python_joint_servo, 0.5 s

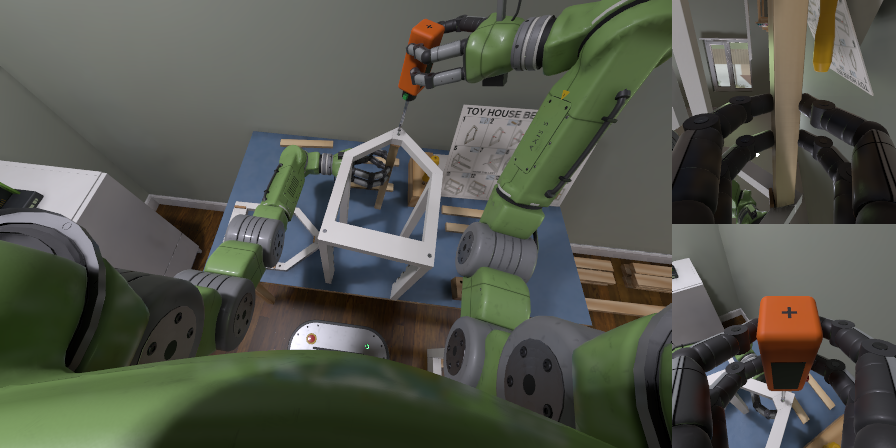R joints 11 10 60 83 105 -130 108, 568 -78 530, 50 75 -44, 84 -54 5, 34, tips 19 -22 144, 18 28 147, -18 27 146, -18 -23 143. L joints -2 17 29 30 123 -103 -162, 572 -70 212, 4 -100 0, 100 4 1, 15, tips 19 17 146, 18 -14 144, -18 -14 144, -18 17 146. Torso joints 748. Base. Camera 91 8 813, 44 6 -90, 13 -99 0
right.servo_j([0.187, 0.171, 1.052, 1.447, 1.834, -2.264, 1.892])
right.gripper.move(0.034)
right.move_thumb(0.019, -0.022, 0.144)
right.move_index(0.018, 0.028, 0.147)
right.move_middle(-0.018, 0.027, 0.146)
right.move_ring(-0.018, -0.023, 0.143)
left.servo_j([-0.035, 0.290, 0.510, 0.529, 2.150, -1.804, -2.830])
left.gripper.move(0.015)
left.move_thumb(0.019, 0.017, 0.146)
left.move_index(0.018, -0.014, 0.144)
left.move_middle(-0.018, -0.014, 0.144)
left.move_ring(-0.018, 0.017, 0.146)
torso.move(0.748)
base.move(0.000, 0.000, 0.000)

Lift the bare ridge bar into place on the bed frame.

right.servo_j([0.182, 0.159, 1.033, 1.455, 1.805, -2.251, 1.878])
right.gripper.move(0.019)
right.move_thumb(0.019, 0.014, 0.124)
right.move_index(0.018, -0.028, 0.108)
right.move_middle(-0.018, -0.028, 0.109)
right.move_ring(-0.018, 0.025, 0.114)
left.servo_j([-0.036, 0.264, 0.526, 0.548, 2.139, -1.768, -2.836])
left.gripper.move(0.000)
left.move_thumb(0.019, -0.020, 0.122)
left.move_index(0.017, 0.035, 0.102)
left.move_middle(-0.019, 0.034, 0.106)
left.move_ring(-0.019, -0.035, 0.106)
